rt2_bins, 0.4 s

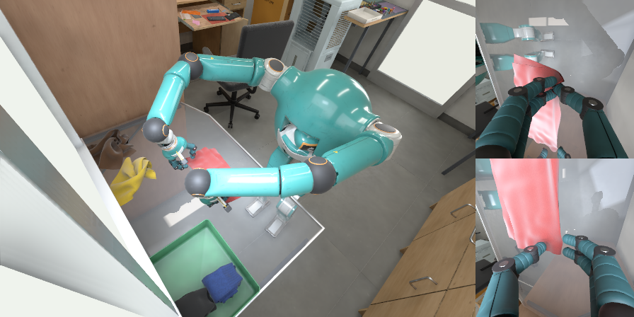R 516 -233 866, -41 2 -91, 91 -6 -41, 25, tips 0 -22 145, 12 20 147, -12 20 146. L 524 -29 863, -43 -3 -90, 90 -7 -43, 0, tips 0 6 146, 12 -5 147, -12 -3 147. Base. Camera 814 228 1574, -50 -38 -78, -71 69 12

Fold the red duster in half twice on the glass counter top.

0 127 128 133 126 115 128 206 128 129 128 128 128 128 128 128 128 128 128 128 128 128 128 254 128 128 128 128 128 128 128 128 128 128 128 128
